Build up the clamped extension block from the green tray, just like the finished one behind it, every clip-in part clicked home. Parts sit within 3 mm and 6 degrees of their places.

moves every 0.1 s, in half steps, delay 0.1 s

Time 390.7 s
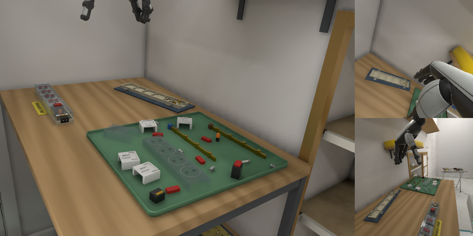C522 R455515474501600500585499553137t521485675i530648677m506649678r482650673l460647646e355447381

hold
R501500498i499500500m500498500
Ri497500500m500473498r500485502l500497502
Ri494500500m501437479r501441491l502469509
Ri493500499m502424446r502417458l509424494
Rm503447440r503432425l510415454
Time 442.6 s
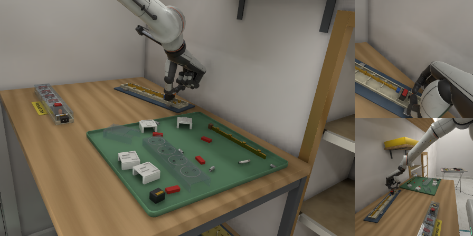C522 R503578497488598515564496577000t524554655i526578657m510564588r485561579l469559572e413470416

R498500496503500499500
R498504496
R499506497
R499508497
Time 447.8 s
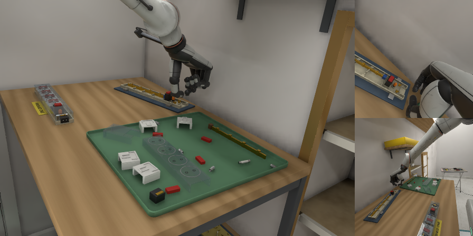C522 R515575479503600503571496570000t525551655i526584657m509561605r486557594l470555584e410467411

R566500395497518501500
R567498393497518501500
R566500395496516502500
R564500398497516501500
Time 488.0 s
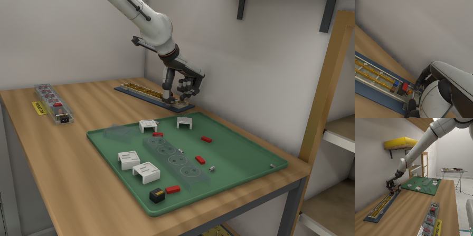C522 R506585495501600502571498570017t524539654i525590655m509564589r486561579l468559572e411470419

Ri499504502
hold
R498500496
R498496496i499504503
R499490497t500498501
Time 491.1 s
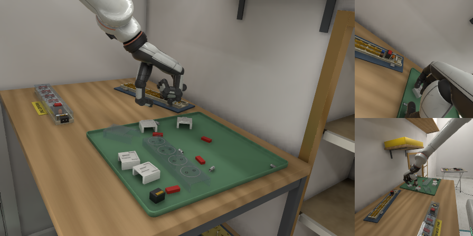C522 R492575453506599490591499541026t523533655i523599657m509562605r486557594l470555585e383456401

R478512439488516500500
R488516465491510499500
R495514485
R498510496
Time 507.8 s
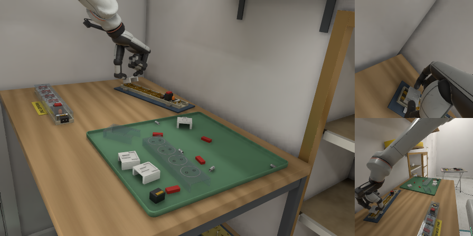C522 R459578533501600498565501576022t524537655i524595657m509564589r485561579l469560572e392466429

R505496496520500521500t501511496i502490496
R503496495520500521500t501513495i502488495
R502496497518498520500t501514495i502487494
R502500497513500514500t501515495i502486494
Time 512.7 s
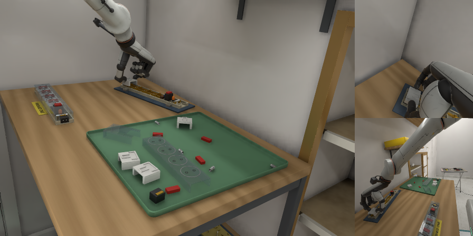C522 R459580534482597515564500577022t524537655i524595657m509564588r485561579l469560572e397467428

R500502496
R500504496
R499504497
R499504497
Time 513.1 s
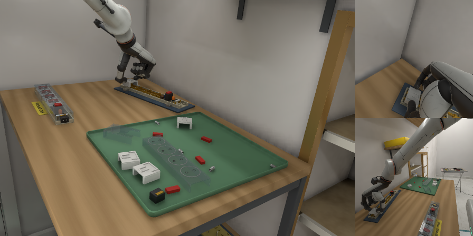C522 R459581534482597515564500577022t524537654i524595657m509564588r485561579l469560572e397467428

R498504499i501493498m500500501
Rt500510497i501492497
Rt500511497i501491497
Rt501513496i502489496
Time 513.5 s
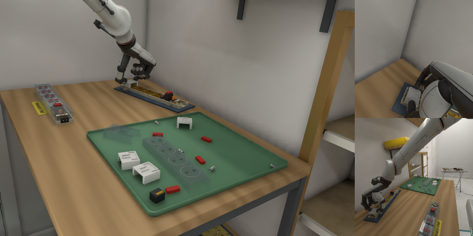C522 R459582534482597515564500577022t524536654i524595657m509564589r485561579l469560572e397467428

R499502497t501515495i502487495
R499504497502500504500
R500506496506500506500
R500508496504500505500
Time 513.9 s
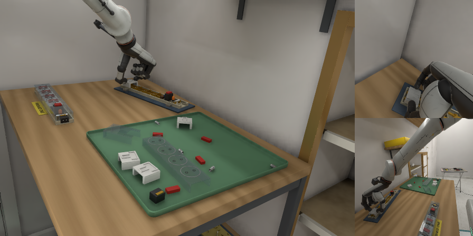C522 R459582534480597516564500577022t524536655i524595656m509564589r485561579l469560572e398467428

R499510497
R499512497
R498516496
R498520496
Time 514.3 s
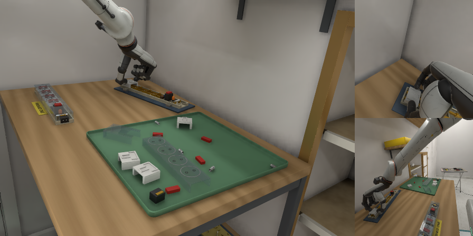C522 R459582534479596518564500577022t524536655i524595656m509564589r485561579l469560572e398467428

R497522498
R498516496
hold
hold
R498506496t500509498i501493498
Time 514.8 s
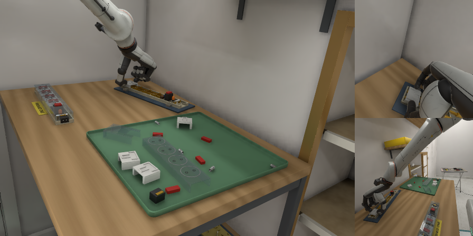C522 R459583534479596518564499577022t524536654i524595656m509564589r485561579l469560572e399468428

R498498496t500501500i500499500l500500501
R498496496t500499500i500501500l500500501
Rt500498500i500502500l501500500
R498492496t500497500i500502500l501500500
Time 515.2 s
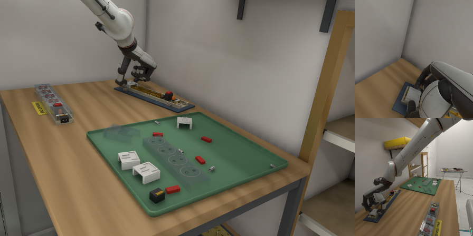C522 R459583534479596518564500577022t524536654i524595656m509564589r485561579l468560572e398468428

R499486497i500502500
R499480497i500502500m500499503r500499502l500499502
R501478498m500499508r500498506l501497504
R501474498m500499508r501495507l501497508
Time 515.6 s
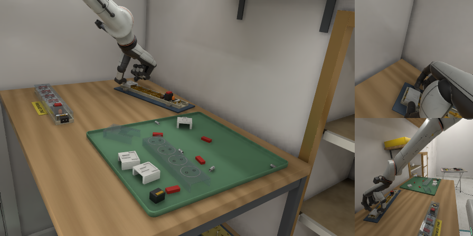C522 R459580534479596518564500577027t524533654i524598656m509563591r485560581l468559573e397467427

R499474497m500500509r500498508l501499504
R499482497m500499508l501500502
Ri499501500m500499506r500501505l501500502
Rr500500503l500500504
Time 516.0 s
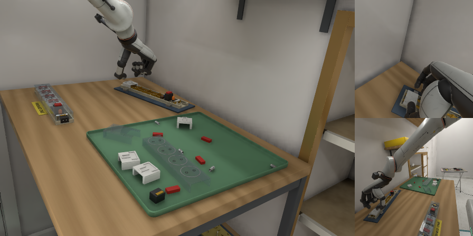C522 R459577533479596518564500577026t524533654i524599656m509562603r486558589l469557579e396466426

Rm500500502r500500503l500500502
Rm500500501r500499502l500500502
Rl501500502
Rr500500501
R498496499l501499501
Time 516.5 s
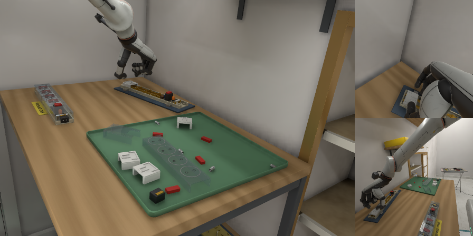C522 R459577533479596517564500577027t524533654i523600656m509562605r486557594l469557584e396466426

Rl501499501
hold
hold
R501498487500506500500t500507500i501495500
R503498474500514500500i501489500
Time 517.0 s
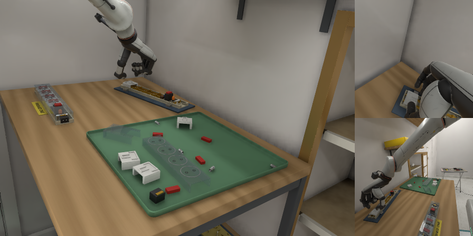C522 R459576533479596518565500576026t524533654i523600656m509562605r486557594l470556584e396465425

R506496457499522497500i501494500
R508498447498528499500i500495500
R508498442497530498500t500501500
R509498445497530498500t500501500i500497500
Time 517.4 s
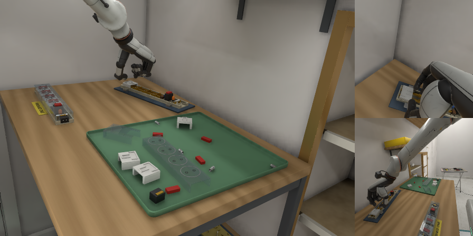C522 R461576524483596521577500563015t524540655i524591657m509562605r486557594l470556584e391461419

R508498451497526498500t500503500
R508498451497524498500t500501499i500498499
R508498451495526497500t501504498i501494498m500500497r500500497l500500498
R508498451495526497500t500499500i500499500m500500501r500500499l500500501
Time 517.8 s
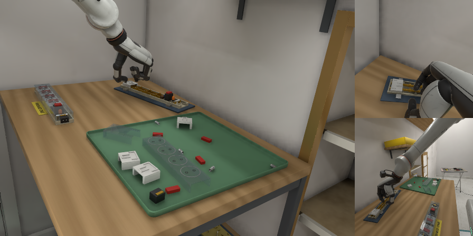C522 R463576514488597523589500547012t524542654i525589656m509561605r486557594l470556584e386459414

R509498449496528500500t500503500i500497499m500500499r500500499l500500499
R510498439496534500500t500500501i500503501m500501502r500500502l500500501
R511496433494538499500t500501501
R512496431494538499500r500500501
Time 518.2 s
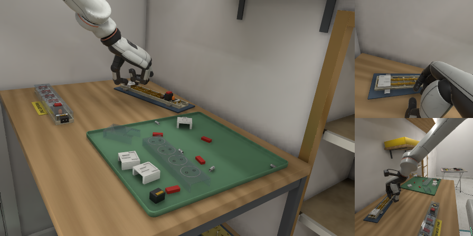C522 R465576502493597523597501525010t524544654i525588656m509562604r486557593l469556584e382457410

R517496415492548498500m500500501
R519498391491562499500
R522496379491570499500
R524498375490572501500
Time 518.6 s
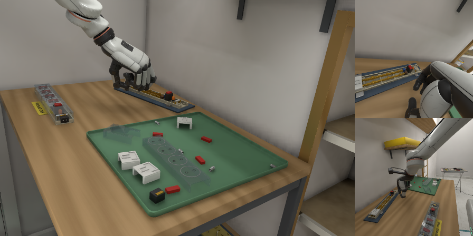C522 R469575482502598521599501485011t524544655i525590657m509562606r486557594l469556584e378455405

R525498373489574503500
R525498373489574503500
R525498373491572504500
R526498376490572506500
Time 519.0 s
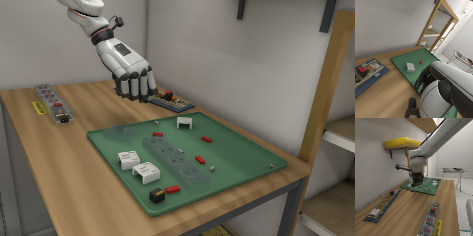C522 R475575455509599514577501436011t524544655i525590657m509562606r486557594l469556584e379456404

R525498378492572507500
R525498378492572507500
R527498374493574508500
R528498377494572506500
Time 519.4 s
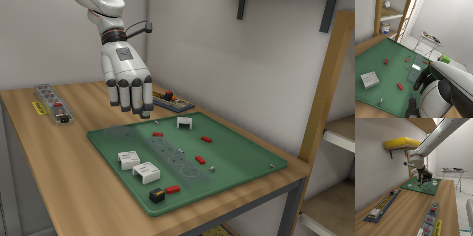C522 R481574428510599506534502406011t524544655i525590657m509562606r486557594l469556584e387457405

R527498374496572507500
R527498374496572507500
R527500374498572508500
R527500374498572508500
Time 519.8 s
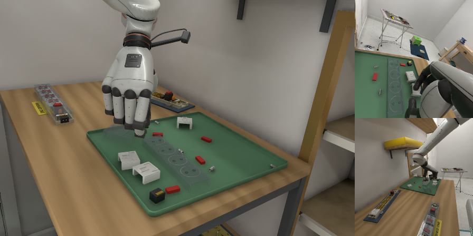C522 R486574405507600501487502401011t524544655i525590657m509562606r486557594l469556584e397460404

R527502379498568508500
R526506383499566506500
R519512404500554504500
R513516429501540503500
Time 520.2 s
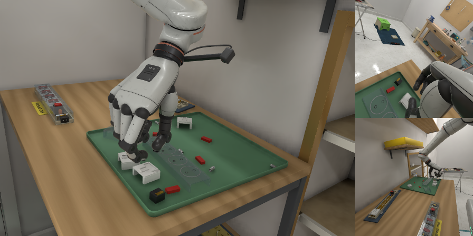C522 R492575376501600500435501424011t524544655i525590657m509562606r486557594l469556584e417469396

R508518458499524502500
R502516480500510500500
R499510495
R498504499498500499500
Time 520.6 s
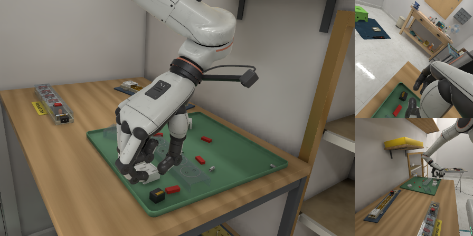C522 R494578368500600501424501435011t524544655i525590657m509562606r486557594l469556584e422473393

hold
R497498501
hold
R503502495
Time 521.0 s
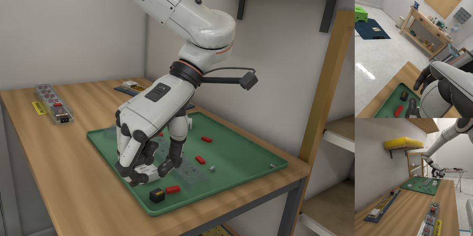C522 R493579368500600500424500435011t524544655i525590657m509562606r486557594l469556584e422473393

R513510486
R514516485
R509518489
R503516495
